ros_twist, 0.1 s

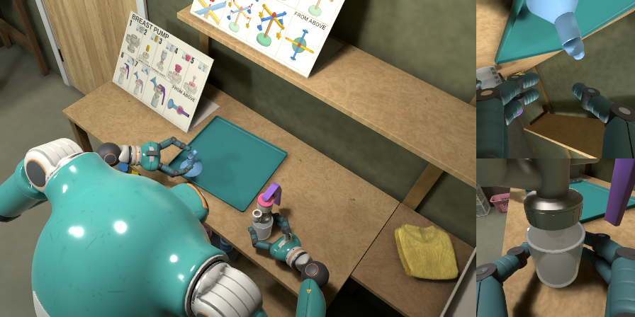R 362 -107 44, 28 91 -31, 96 -29 0, 55, tips 0 -36 145, 12 36 147, -12 37 146. L 364 196 113, 75 -59 -29, 66 64 40, 43, tips 0 30 145, 12 -29 147, -12 -29 147. Base. Camera -212 -392 1176, 51 35 -79, 62 -78 6

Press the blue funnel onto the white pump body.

right_twist: {linear: {x: 0.000, y: 0.000, z: 0.000}, angular: {x: 0.00, y: 0.00, z: 0.00}}
right_gripper: {position: 0.040}
right_thumb: {thumb_x: 0.000, thumb_y: 0.000, thumb_z: 0.000}
right_index: {index_x: 0.000, index_y: 0.000, index_z: 0.000}
right_middle: {middle_x: 0.000, middle_y: 0.000, middle_z: 0.000}
left_twist: {linear: {x: -0.006, y: 0.130, z: -0.100}, angular: {x: -0.92, y: 0.86, z: 0.66}}
left_gripper: {position: 0.043}
left_thumb: {thumb_x: 0.000, thumb_y: 0.000, thumb_z: 0.000}
left_index: {index_x: 0.000, index_y: 0.000, index_z: 0.000}
left_middle: {middle_x: 0.000, middle_y: 0.000, middle_z: 0.000}
cmd_vel: {linear: {x: 0.000, y: 0.000}, angular: {z: 0.00}}
